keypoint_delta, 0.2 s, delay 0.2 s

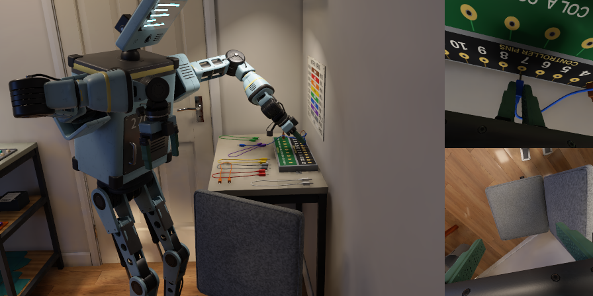R -201 390 1097, 0 100 0, 53 0 85, 110. L 330 563 1715, 66 75 -3, 5 -1 100, 11. Base. Camera 637, -2 32 95, 100 6 0

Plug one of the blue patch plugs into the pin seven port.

R500500500 L501503500499499488500499510
